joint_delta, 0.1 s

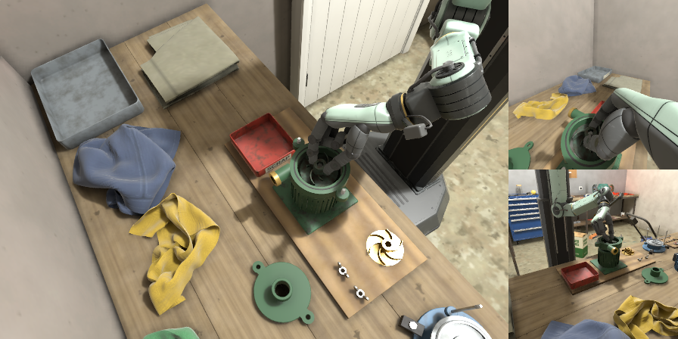R joints -37 -8 123 -47 -94 107, 502 107 170, 53 15 -83, 32 -95 3, 5, tips 20 41 148, 21 75 150, 8 54 76, -14 52 67. Torso joints 771. Camera 740 350 756, -16 -45 -88, -87 48 -8

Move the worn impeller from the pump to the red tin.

R493507502488481510495t507550471i511450470m500500501r500500500
